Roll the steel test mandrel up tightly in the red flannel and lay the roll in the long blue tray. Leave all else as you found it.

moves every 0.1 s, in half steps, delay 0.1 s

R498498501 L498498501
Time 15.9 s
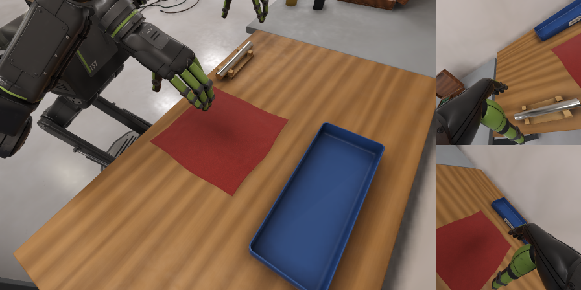C554 R477579341499600500594501467096t515488623i521606624m504606625r487607622l472604602e397570316 L512588435500600500405500532096t515512623i521394624m504394625r487393622l472396602e470577507

B502501495
B509502481
B517503463
B524504448
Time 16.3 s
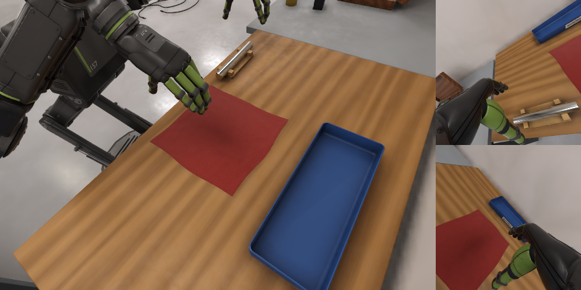C554 R474579335499600500592500462096t515488623i521606624m504606625r487607622l472604602e394570315 L514587427500600499407501537096t515512623i521394624m504394625r487393622l472396602e477577501

B529505439
B531505437
B528505440
B523504450
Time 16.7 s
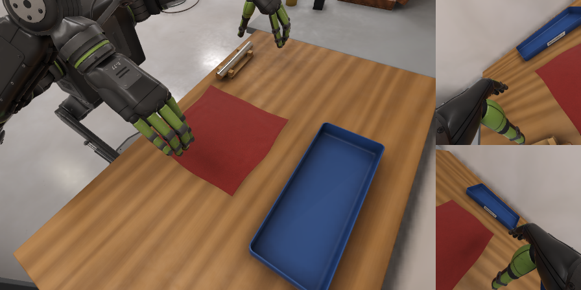C554 R467580313499600500584501445096t515488623i521606624m504606625r487607622l472604602e384570309 L524588397500600500416500554096t515512623i521394624m504394625r487393622l472396602e500577477

B516503464
B508502482
hold
hold
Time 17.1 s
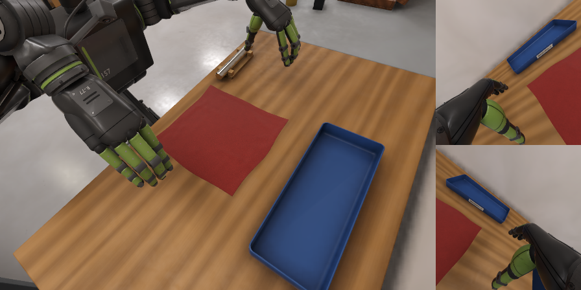C554 R462579307499600500580501440096t515488623i521606624m504606625r487607622l472604602e379570307 L524588386500600500420500560096t515512623i521394624m504394625r487393622l472396602e507577467

hold
hold
hold
hold
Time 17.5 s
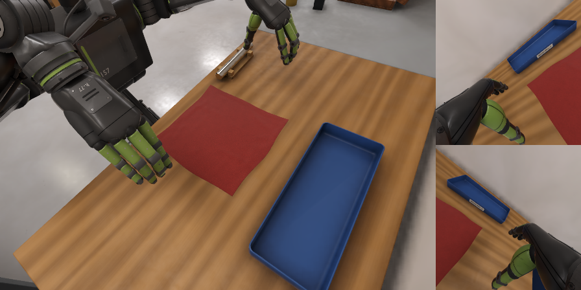C554 R462579307499600500580501440096t515488623i521606624m504606625r487607622l472604602e379570308 L525588386500600500420500559096t515512623i521394624m504394625r487393622l472396602e506577467

hold
hold
E503502
E517509
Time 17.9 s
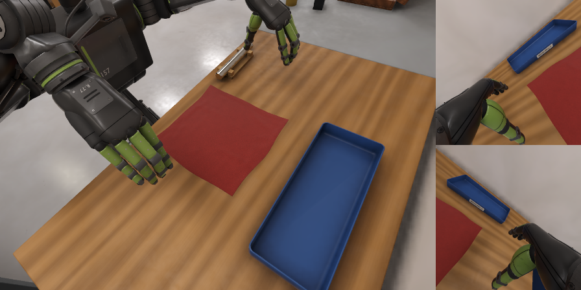C554 R462579307499600500580501440096t515488623i521606624m504606625r487607622l472604602e379570308 L524588386500600500420500559096t515512623i521394624m504394625r487393622l472396602e507577467

E533517
E540520
hold
hold
